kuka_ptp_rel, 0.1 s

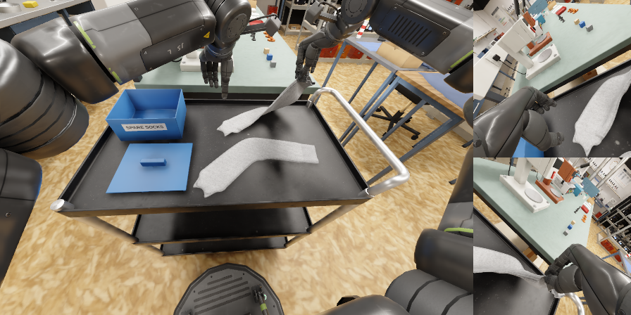R joints 135 53 -112 74 94 -66 21, 642 -386 1000, 0 0 -100, 100 -2 0, 0, tips 16 40 125, 21 50 126, 6 51 126, -12 47 122, -28 49 109. L joints 119 -7 -87 56 -109 83 -117, 627 -118 984, 1 0 -100, -100 2 -1, 54, tips 14 -12 124, 24 -81 129, 3 -82 127, -13 -80 123, -29 -80 111. Torso joints 157. Base. Head -16 40. Camera 177 -26 1228, 59 -20 -78, -26 -96 5

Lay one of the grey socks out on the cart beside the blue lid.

L: PTP_REL {A1 -0.30, A2 -0.05, A3 -0.32, A4 1.68, A5 -0.31, A6 0.21, A7 1.77}
L: GRIP(64.2)
L: SET_ring({ring_x -0.3, ring_y -1.8, ring_z -0.5})
